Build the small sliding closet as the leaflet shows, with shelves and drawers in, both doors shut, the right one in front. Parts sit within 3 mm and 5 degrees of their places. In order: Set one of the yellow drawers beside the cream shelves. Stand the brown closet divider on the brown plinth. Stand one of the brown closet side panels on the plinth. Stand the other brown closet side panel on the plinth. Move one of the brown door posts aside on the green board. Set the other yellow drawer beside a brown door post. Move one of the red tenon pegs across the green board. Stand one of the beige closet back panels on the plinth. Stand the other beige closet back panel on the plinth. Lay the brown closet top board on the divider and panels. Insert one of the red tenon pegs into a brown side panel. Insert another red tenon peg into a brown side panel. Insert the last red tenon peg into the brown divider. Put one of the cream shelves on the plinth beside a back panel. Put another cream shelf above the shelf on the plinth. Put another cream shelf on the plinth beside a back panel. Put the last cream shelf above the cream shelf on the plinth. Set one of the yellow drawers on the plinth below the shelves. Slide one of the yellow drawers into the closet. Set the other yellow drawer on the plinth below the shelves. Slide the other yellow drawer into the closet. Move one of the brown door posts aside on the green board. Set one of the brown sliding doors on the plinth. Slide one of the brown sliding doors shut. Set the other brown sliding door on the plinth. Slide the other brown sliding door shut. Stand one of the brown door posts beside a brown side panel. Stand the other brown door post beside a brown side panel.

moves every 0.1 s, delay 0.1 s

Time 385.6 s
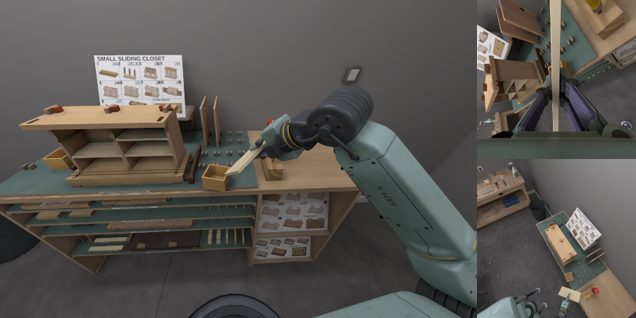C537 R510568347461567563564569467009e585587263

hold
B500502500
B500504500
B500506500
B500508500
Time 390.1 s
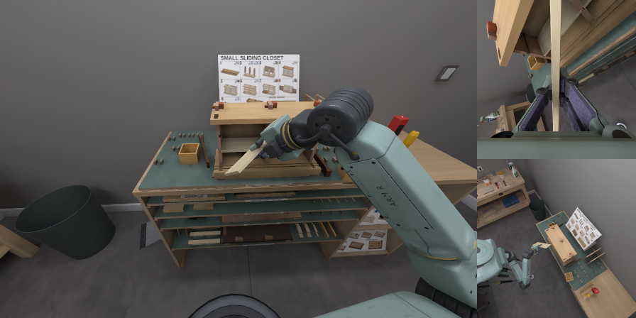C537 R510568347460567563564569467009e588587263

B499544499
B499543500
B499542500
B499540500
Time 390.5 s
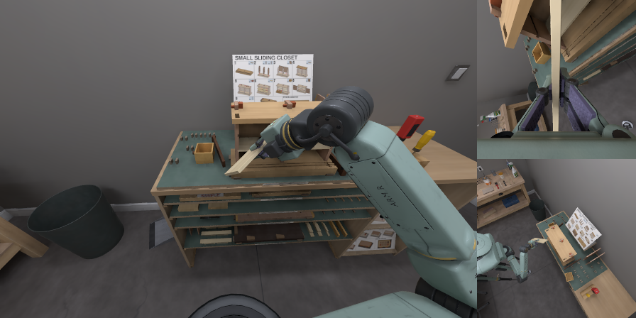C537 R510568347461567563564569467009e586587263

B499539500
B500539500
B500537500
B500536499
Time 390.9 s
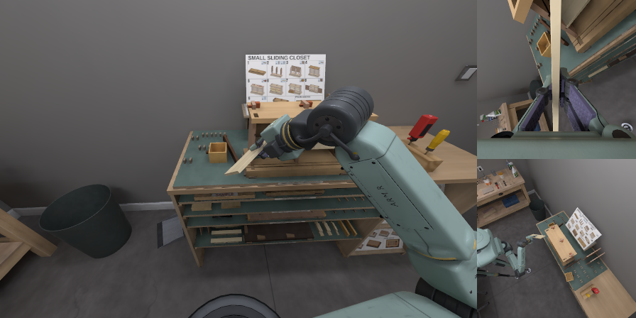C537 R510568347461567563564569467009e585587263

B499535499
B499533500
B499532500
B500529500
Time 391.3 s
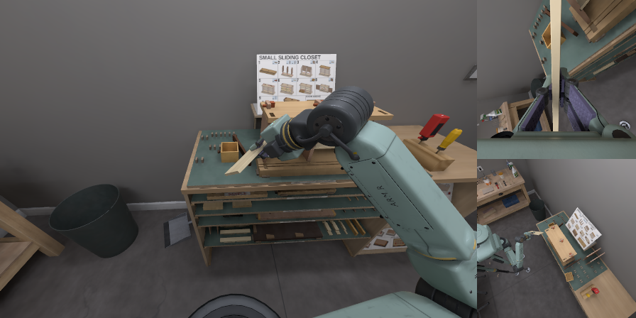C537 R511568347461567563564569467009e586587263

B500527500
B500526500
B499524500
B499522500
